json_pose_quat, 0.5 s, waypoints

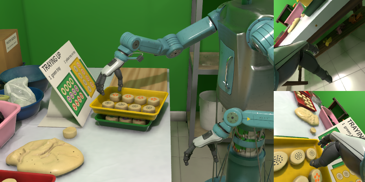R 627 14 909, 1 0 -100, 90 44 1, 64, tips 15 7 124, 21 86 125, 4 87 126. L 275 240 695, 0 0 -100, -100 0 0, 96, tips 15 12 123, 21 -106 124, 4 -106 125. Base. Camera 560 1309 1449, -3 -92 -39, -100 4 -1
{"right": {"position": [0.627, 0.014, 0.909], "rotation": [0.003, 0.528, 0.849, 0.002], "gripper": 0.064, "thumb": [0.015, 0.007, 0.124], "index": [0.021, 0.086, 0.125], "middle": [0.004, 0.087, 0.126]}, "left": {"position": [0.275, 0.240, 0.695], "rotation": [0.000, 0.707, -0.707, 0.000], "gripper": 0.096, "thumb": [0.015, 0.012, 0.123], "index": [0.021, -0.106, 0.124], "middle": [0.004, -0.106, 0.125]}, "base": [0.000, 0.000, 0.000]}

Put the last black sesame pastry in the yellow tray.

{"right": {"position": [0.540, -0.030, 0.942], "rotation": [0.001, 0.528, 0.849, 0.000]}}
